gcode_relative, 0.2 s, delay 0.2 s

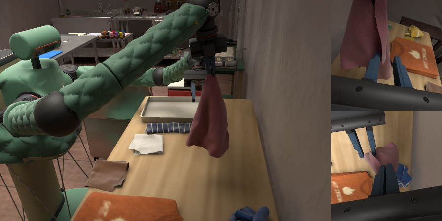R 857 -305 442, 14 9 -99, 99 7 15, 2. L 819 -281 340, 0 -90 -43, -100 0 0, 25. Base. Camera 799 -1165 746, -10 88 -46, 99 9 -4

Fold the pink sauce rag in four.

T1 G91 G1 X0.0 Y0.0 Z0.0 A0.0 B0.0 C0.0 S0.0
T2 G91 G1 X0.7 Y-0.2 Z-0.8 A0.1 B0.1 C0.0 S15.7
